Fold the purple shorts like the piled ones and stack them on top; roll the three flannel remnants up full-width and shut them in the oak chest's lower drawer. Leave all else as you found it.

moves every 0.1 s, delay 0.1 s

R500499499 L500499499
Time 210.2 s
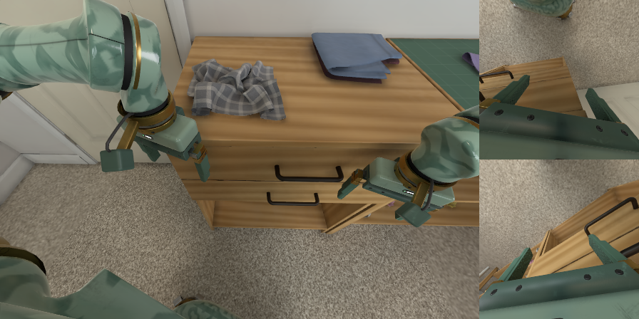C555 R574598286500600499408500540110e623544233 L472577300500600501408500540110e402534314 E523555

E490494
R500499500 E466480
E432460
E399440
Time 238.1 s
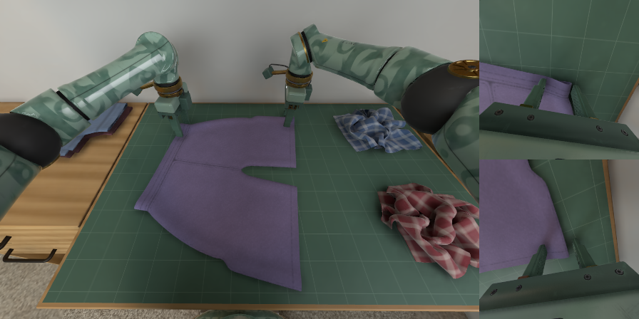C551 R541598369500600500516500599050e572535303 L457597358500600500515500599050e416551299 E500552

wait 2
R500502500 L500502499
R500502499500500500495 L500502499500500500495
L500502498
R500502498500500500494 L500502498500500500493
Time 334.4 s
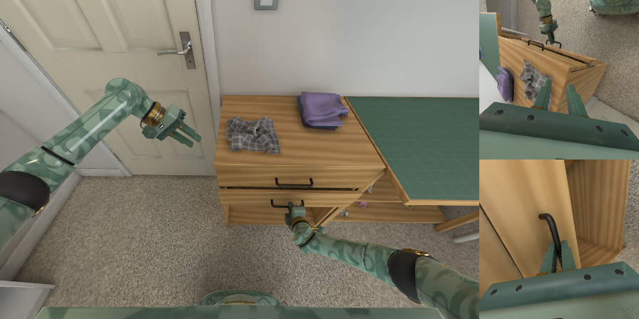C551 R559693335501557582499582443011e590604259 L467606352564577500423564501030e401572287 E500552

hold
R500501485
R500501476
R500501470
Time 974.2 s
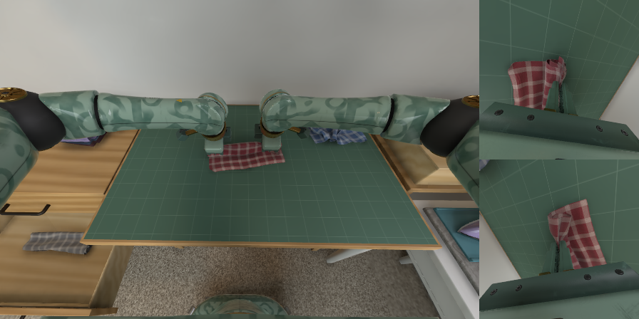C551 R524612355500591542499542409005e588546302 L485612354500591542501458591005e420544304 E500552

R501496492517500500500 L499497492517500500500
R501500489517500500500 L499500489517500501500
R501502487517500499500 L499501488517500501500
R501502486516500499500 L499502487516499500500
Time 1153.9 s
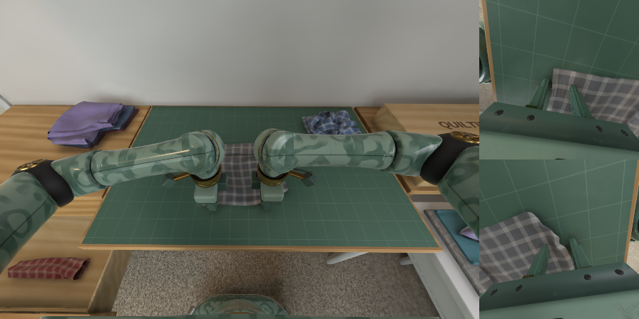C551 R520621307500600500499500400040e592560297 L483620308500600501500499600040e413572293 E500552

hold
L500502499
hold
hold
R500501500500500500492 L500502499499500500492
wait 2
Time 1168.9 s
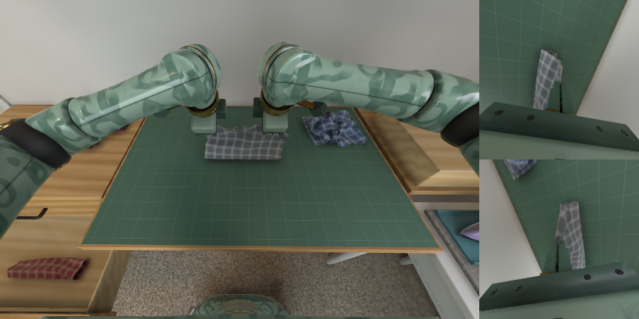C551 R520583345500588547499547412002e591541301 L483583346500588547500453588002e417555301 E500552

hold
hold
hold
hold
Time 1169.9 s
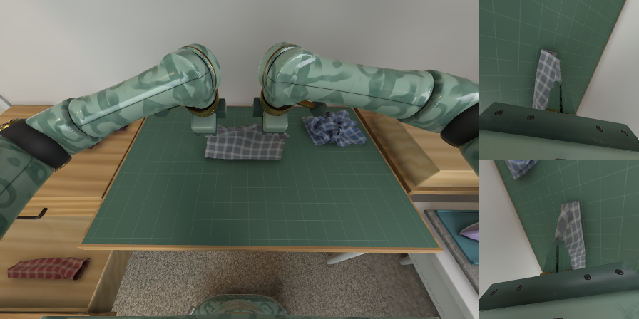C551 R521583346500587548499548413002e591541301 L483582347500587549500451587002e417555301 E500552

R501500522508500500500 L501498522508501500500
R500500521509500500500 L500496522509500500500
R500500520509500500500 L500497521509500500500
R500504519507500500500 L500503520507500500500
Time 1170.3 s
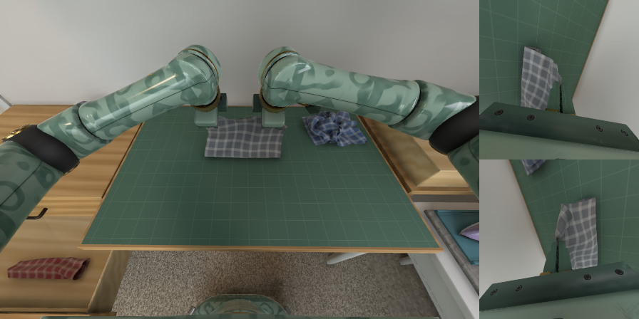C551 R521584356500582558499558418002e589545301 L484582356500582558500442582002e419558301 E500552

R500508517505500500500 L500508518506500500500
R500510516505500500500 L500510516505500500500
R500510515505500500500 L500510516505501500500
R500509515505500500500 L500510516505501500500
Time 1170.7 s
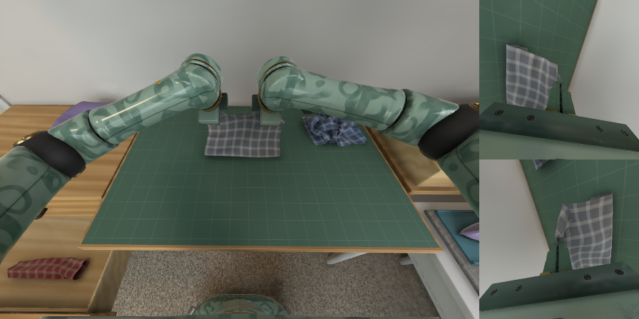C551 R521587363500577564499564423002e588549301 L483585364500577564500436577002e420561300 E500552

R500509516505500500500 L500511516505500500500
R500510516505500500500 L500511516505500500500
R500510515504500500500 L500510515505500500500
R501512513504500500500 L500511513504500499500
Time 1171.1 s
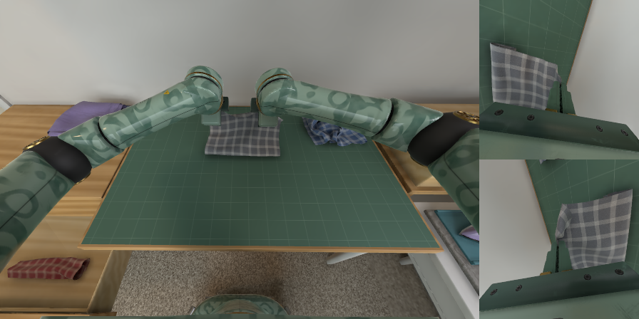C551 R520591370500572569499569428002e586553301 L484589372500572569501431572002e421564300 E500552

R501513510504500500500 L500513511503500499500
R500513509503499500500 L501514509503500500500
R500513508503500500500 L501514509504500500500
R500513509503500500500 L500514509504500500500
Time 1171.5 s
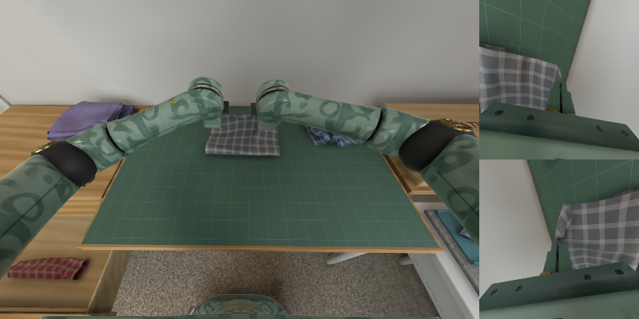C551 R521597375500569572500572431002e585556301 L484595377500569572500428569002e423566299 E500552

R500514509504500500500 L499514509503500500500
R500514509504500500500 L500515509503500500500
R500514508503500500500 L500515509503500500500
R500514506502500500500 L500514507503500500500
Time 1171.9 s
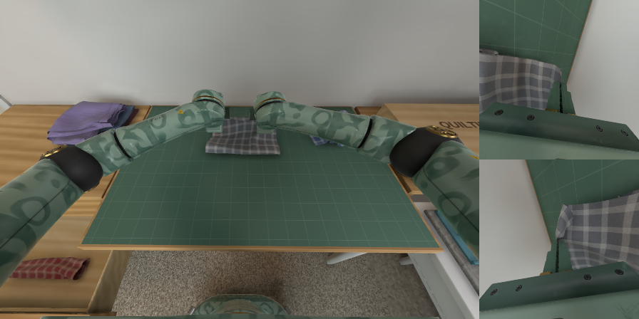C551 R521603379500565576500576435002e583560300 L484602381500566575500425566002e424569298 E500552

R500514504502500500500 L500514504
R500514503502500500500 L500515503502500500500
R500514503502500500500 L500515503502500500500
R501514503502500500500 L500515503502501500500
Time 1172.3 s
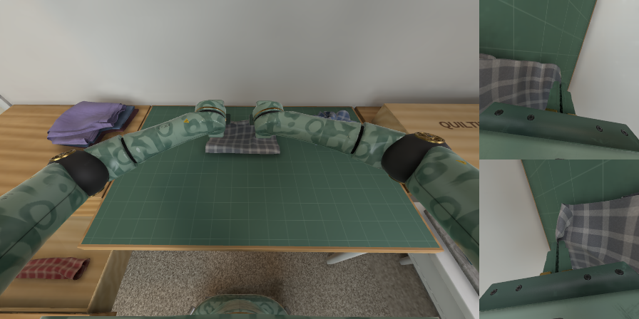C551 R520609382500563577500577437002e581563300 L484608383500563577500423563002e426571298 E500552

R500513503 L500514503502501500500
R500508501 L500508502
R500502500501500500500 L500502500
hold
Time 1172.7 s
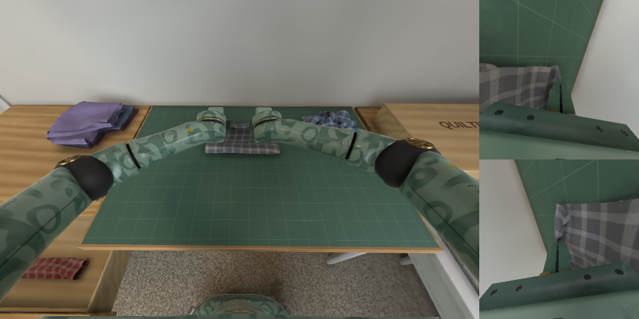C551 R521614383500562578500578438002e579566299 L484614385500562579501421562002e427573297 E500552

R500499499
R500500499500500500511 L500500500500499500511
hold
R500499500500500500513 L500499499500500500513
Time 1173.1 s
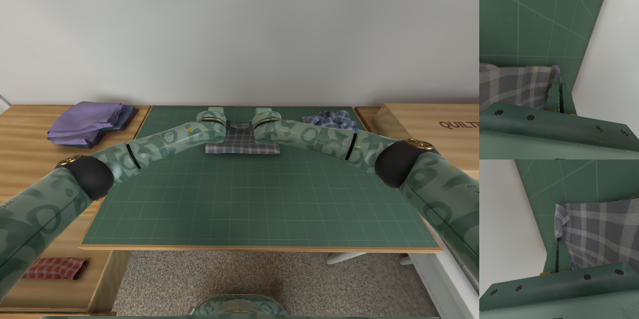C551 R521614383500562579500579438013e579566299 L484614385500562579500421562013e427574297 E500552

hold
R500498499500500500504 L500499500500500500503
R500495498496500500500 L500494499496500500500
R500488497491500500500 L500488497491500500503
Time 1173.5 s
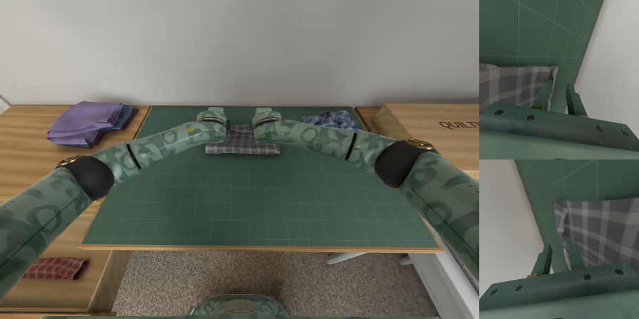C551 R521614383500562579500579438030e579566299 L484614385500562579500421562029e427574297 E500552

R500483495487500500500e499480507 L500483495487500500500
R500483494485500501504e498479508 L500483494486500500500
R501486491485500501500 L500486490485500500500
R502489485484500500500 L499490484484500500503
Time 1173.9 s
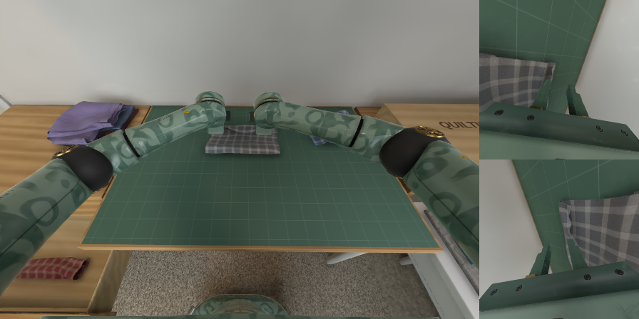C551 R521609381500574567499567426034e579559302 L484608383500574568500432574032e428568299 E500552

R503491481484500500500 L500491480484500500500
R503491480484500500500 L500491478484500500500
R503492481484500500500 L500491478484500500500
R503491481484500500503 L500491479484499501500
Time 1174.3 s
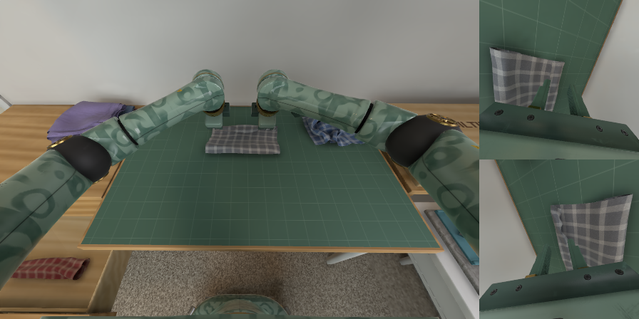C551 R522605374500587549499549413034e579554303 L484604376501587549501451587035e429564301 E500552

R503496478484500500500 L500497478483499501500
R503503475484500500500 L500504476483500500500
R503508474483500500500 L499509475484500500500
R503509474483500500500 L499509475484500500500
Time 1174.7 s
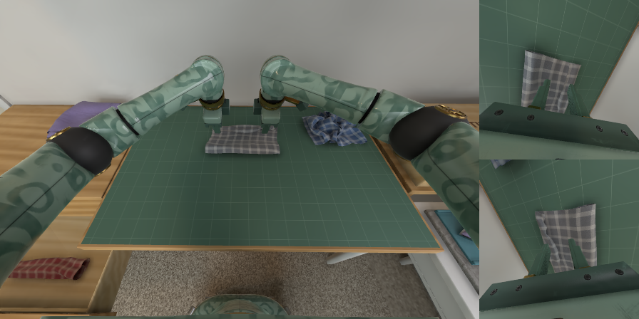C551 R523603365500596528499528404037e579551303 L484603366500596527501473596035e431561303 E500552

R503509473484500500500 L499509475484499500500
R504509473484500500500 L499508476484499500500
R503506480488500500500 L500506483488500501500
L500502492
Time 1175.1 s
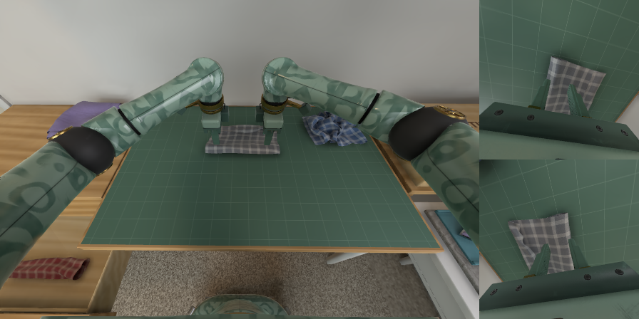C551 R525607354500600505499505400037e579551303 L483607356500600505500495600035e432561303 E500552

R500500498
hold
L499499500500500500503
R500503500 L500503499
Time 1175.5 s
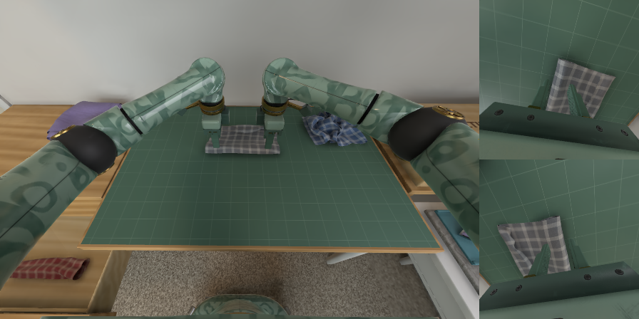C551 R525608352500600500499500400037e579552303 L483607354500600500501500600035e433560303 E500552

R501509499 L500508498
R501512499 L499512498
R501513499 L499513498
R500514499 L499514499
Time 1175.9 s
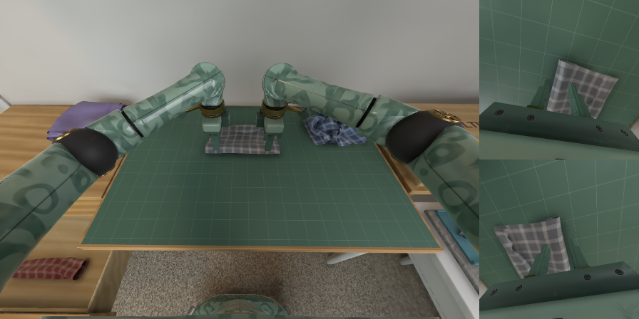C551 R525611352500600500499500400037e579553303 L483611354500600500501500600038e433562303 E500552

R500516499 L500516499
R500516500 L500517499
R500517500 L500517499
R500512500 L500512499
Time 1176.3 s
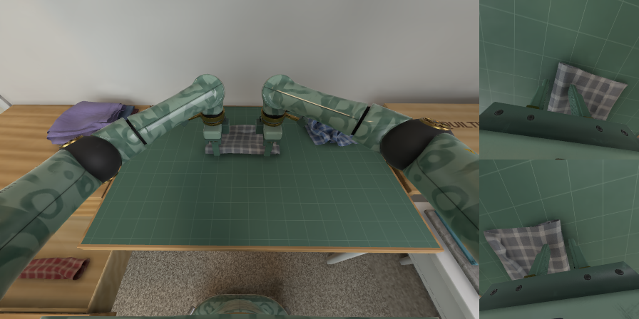C551 R525618352500600500499500400037e578557302 L483617354499600500501500600038e433566301 E500552

hold
hold
hold
R500503499499500500492 L500503500499500500491
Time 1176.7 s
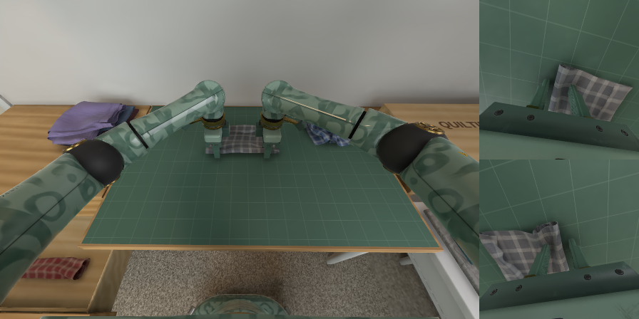C551 R525620353500600501499501400037e578559302 L483620354500600501500499600038e434567301 E500552

hold
hold
hold
R500504498499500500491 L500503498500500500490
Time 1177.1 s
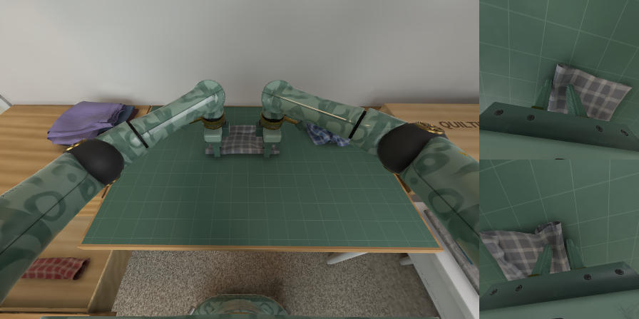C551 R525620353500600501499501400029e578559302 L483620354500600500500500600029e434567301 E500552

L500503498499500500492
R500504498499500500490 L500504499499500500490
L500504499499500500490
R500504498 L500503499499500500490
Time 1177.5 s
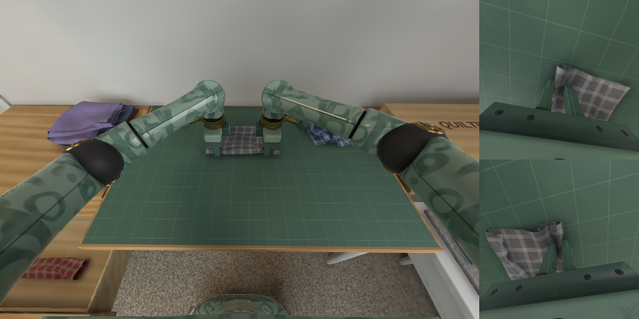C551 R525620353500600501499501400012e578559302 L483620354500600501500499600021e434567301 E500552

hold
R500504498499500500494 L499504500500500500493
R500504498499500500494 L499504500500500500493
hold
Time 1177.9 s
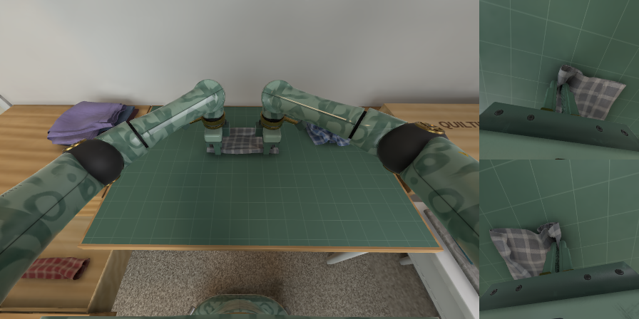C551 R525620353499600501499501400004e578559303 L484619354500600501500499600008e434567302 E500552

hold
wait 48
R500499497 L497501498
R500493495 L497495496
R500488494 L497491495
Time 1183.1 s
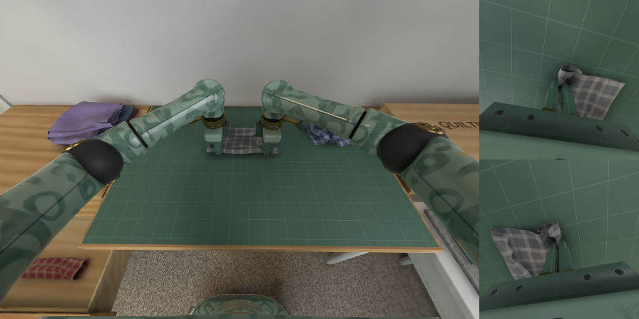C551 R525620352499600501499501400004e578558302 L483618354500600501500499600007e433567301 E500552

R501485494 L498487494
R501485494 L499485494
R501486495 L500487495
L500492497
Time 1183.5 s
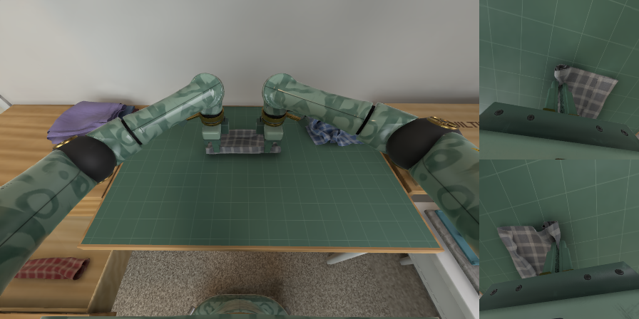C551 R525614350499600501499501400004e581555302 L483614351500600500500500600006e430565301 E500552

R500497499
hold
L499500499
hold
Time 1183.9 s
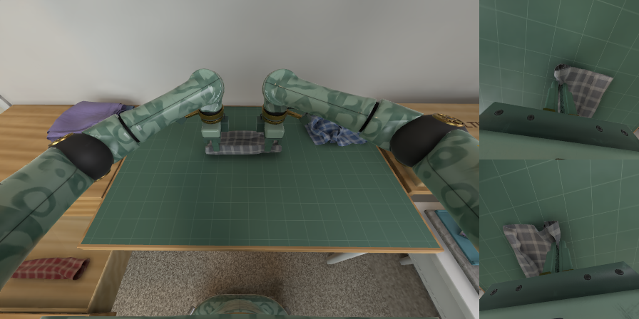C551 R525612349500600500499500400004e581554302 L483612351500600500500500600006e430564302 E500552

hold
hold
R501492494 L500492494
R501484489 L500484489
R500479487 L500480486
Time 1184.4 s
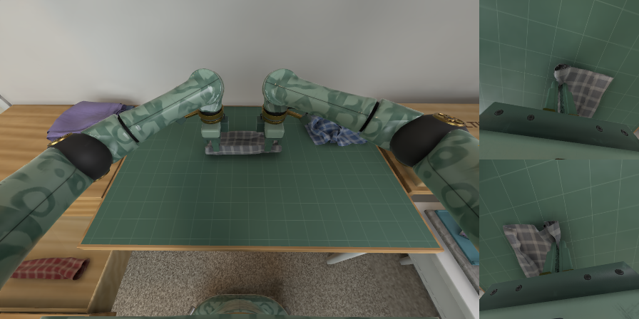C551 R525611348499600500499500400004e582554302 L483611350500600500500500600006e429563301 E500552

R500480487 L500481486
R500481488 L499481486
R500481487 L500480486499500500500
R500481487 L499480486
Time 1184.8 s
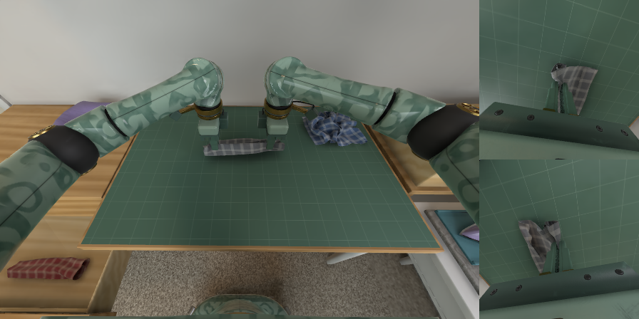C551 R525603343499600501499501400004e586549302 L483603344500600501500499600006e425559302 E500552

R500481487 L500481485
R500481485 L500481484
R500480483500500500500 L500480483500500501500
R500480481501500500500 L499481482501500501500
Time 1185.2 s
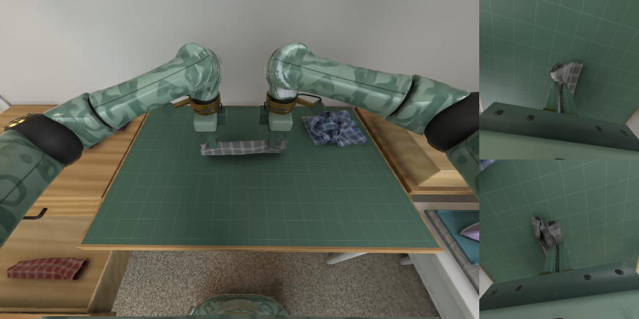C551 R525595338500600501499501400004e589543302 L483594338500600501500499600006e421553303 E500552

R500480481 L499481481
R500481481 L500481481
R500481482501500500500 L500480482501500500500
R500481482 L500480481
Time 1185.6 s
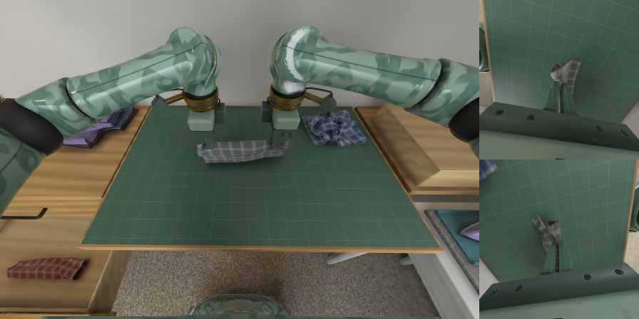C551 R525587330499600502499502400004e592537301 L483586331500600502500498600006e418546303 E500552

R500480481 L500481481
R500481481501500499500 L499481482501500500500
R500482482502500499500 L499481482502500500500
R500482481502500500500 L500482481502500500500
